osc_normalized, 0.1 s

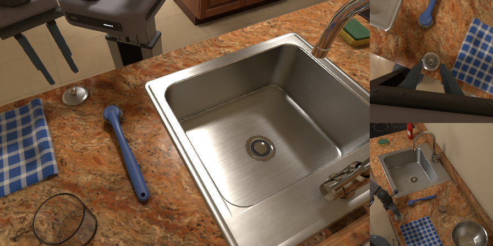R 372 79 248, 13 22 -97, 86 -50 0, 50. Camera 688 504 668, -53 -18 -83, -32 95 0

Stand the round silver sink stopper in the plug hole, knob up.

[0.000, 0.003, -0.019, 0.000, 0.000, 0.000, 0.22]
